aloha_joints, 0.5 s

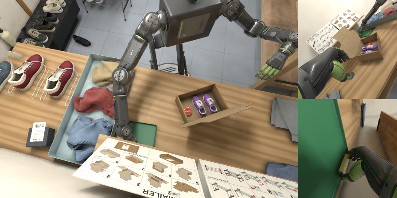R joints 57 48 -68 39 134 -33 -128, 662 -476 28, 63 -30 -71, 44 90 1, 68, tips 15 6 124, 21 92 126, 4 87 125, -12 84 122, -28 86 110. L joints 14 49 17 107 101 -85 -42, 423 306 232, 20 -36 -91, -45 79 -41, 49, tips 15 -15 124, 21 -79 125, 4 -79 125, -12 -80 122, -27 -81 109. Torso joints 432. Base. Camera 685 -418 1078, -33 9 -94, 29 96 -1
[0.245, 0.858, 0.297, 1.874, 1.757, -1.491, -0.726, 0.52, 0.015, -0.015, 0.124, 0.021, -0.079, 0.125, 0.004, -0.079, 0.125, -0.012, -0.080, 0.122, -0.027, -0.081, 0.109, 0.997, 0.842, -1.183, 0.687, 2.337, -0.577, -2.235, 0.71, 0.015, 0.006, 0.124, 0.021, 0.092, 0.126, 0.004, 0.087, 0.125, -0.012, 0.084, 0.122, -0.028, 0.086, 0.110, 0.432, 0.000, 0.000, 0.000]

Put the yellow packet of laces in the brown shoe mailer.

[0.245, 0.858, 0.297, 1.874, 1.757, -1.491, -0.726, 0.51, 0.016, -0.015, 0.124, 0.021, -0.079, 0.125, 0.004, -0.079, 0.125, -0.012, -0.080, 0.122, -0.027, -0.081, 0.109, 1.098, 1.089, -1.377, 1.143, 2.180, -0.418, -1.867, 0.55, 0.015, 0.014, 0.125, 0.021, 0.085, 0.126, 0.004, 0.086, 0.125, -0.012, 0.084, 0.122, -0.028, 0.086, 0.110, 0.432, 0.000, 0.000, 0.000]
